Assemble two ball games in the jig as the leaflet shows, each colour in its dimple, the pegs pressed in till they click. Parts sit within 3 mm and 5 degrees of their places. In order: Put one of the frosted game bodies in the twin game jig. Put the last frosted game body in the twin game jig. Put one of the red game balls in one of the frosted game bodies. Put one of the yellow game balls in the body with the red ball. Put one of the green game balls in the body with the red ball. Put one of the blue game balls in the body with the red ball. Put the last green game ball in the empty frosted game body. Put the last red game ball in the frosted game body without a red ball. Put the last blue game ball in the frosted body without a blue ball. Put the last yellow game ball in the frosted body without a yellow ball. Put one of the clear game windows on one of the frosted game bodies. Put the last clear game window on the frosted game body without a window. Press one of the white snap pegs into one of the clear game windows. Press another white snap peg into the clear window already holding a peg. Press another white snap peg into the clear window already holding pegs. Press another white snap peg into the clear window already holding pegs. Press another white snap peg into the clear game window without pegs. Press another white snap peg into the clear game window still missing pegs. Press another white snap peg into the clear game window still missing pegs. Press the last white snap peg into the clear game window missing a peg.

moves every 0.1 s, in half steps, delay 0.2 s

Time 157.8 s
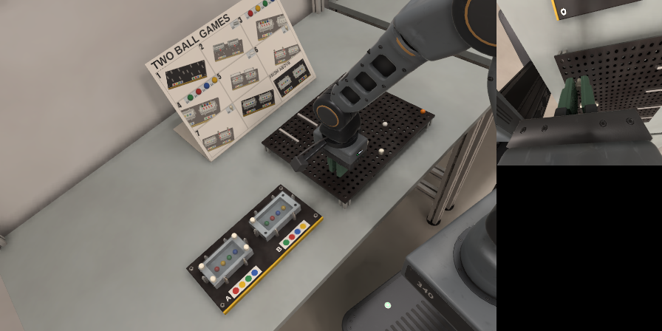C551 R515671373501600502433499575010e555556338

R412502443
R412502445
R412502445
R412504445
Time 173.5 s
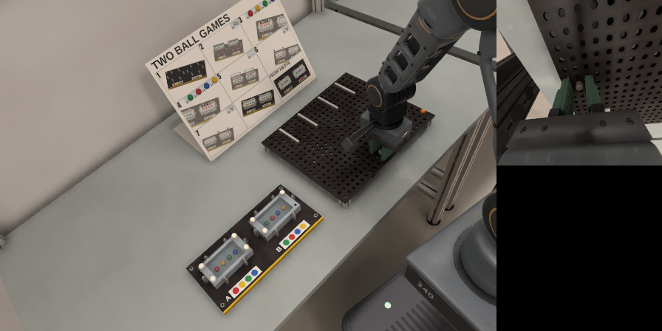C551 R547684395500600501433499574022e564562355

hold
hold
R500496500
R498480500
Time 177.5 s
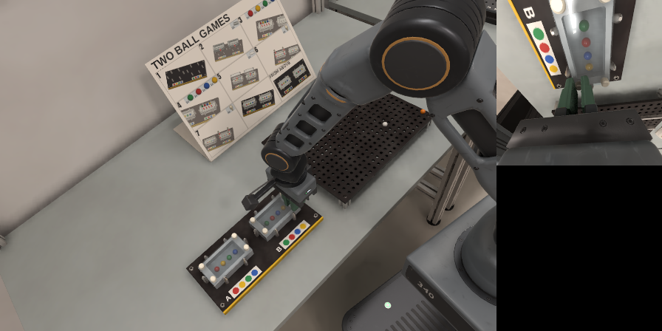C551 R493683365500600501433499574010e537566340

R500498498
R500496498
hold
hold
hold
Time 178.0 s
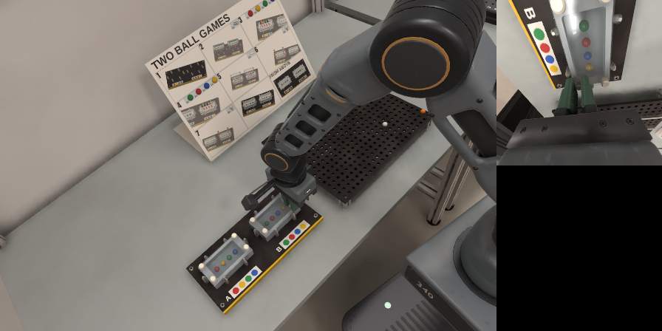C551 R493683364500600501433499574010e538566339

R500498500500500500524
hold
hold
hold
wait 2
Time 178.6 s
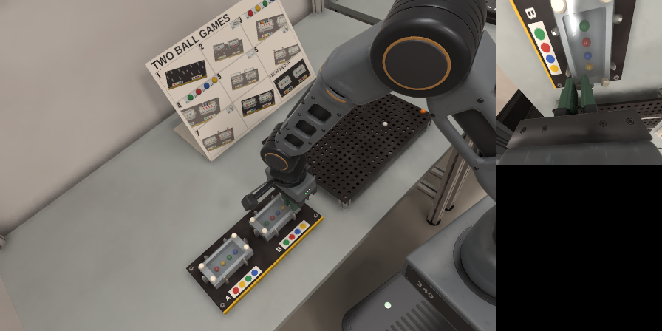C551 R493683364500600501433499574014e538566339

hold
hold
R500488500
R500468502
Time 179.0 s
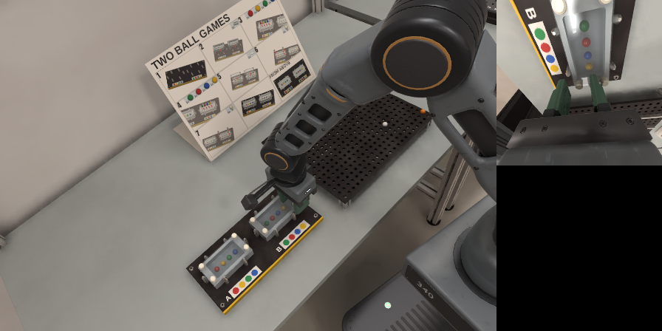C551 R493683364500600501433499574034e538566339

R508444508
R521424515
R539422531
R558434546
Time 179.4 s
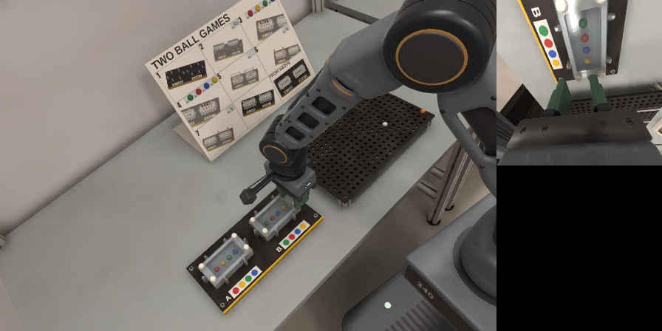C551 R494674365500600501433499574034e545561336

R570452555
R576466559
R572478555
R560484546
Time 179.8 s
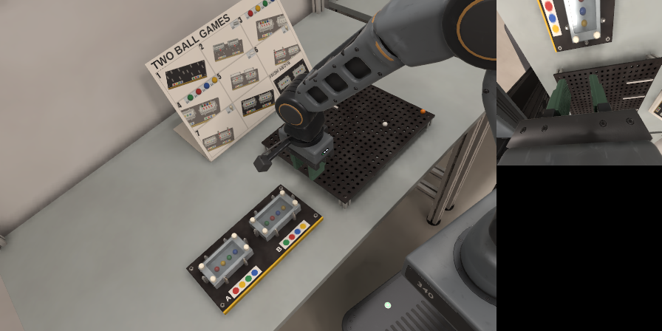C551 R507661375500600501433499574034e558555335

R539490531
R519496513
R504500504
hold
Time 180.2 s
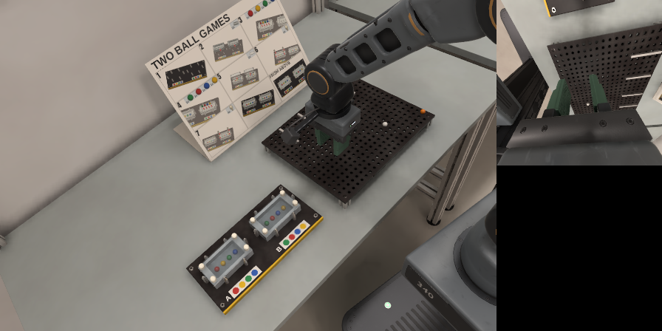C551 R518658384500600501433499574034e562554336

hold
hold
hold
hold
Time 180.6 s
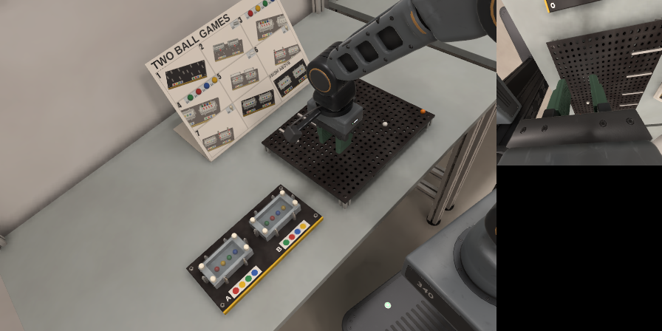C551 R518658384500600501433499574034e562554336

hold
hold
hold
hold
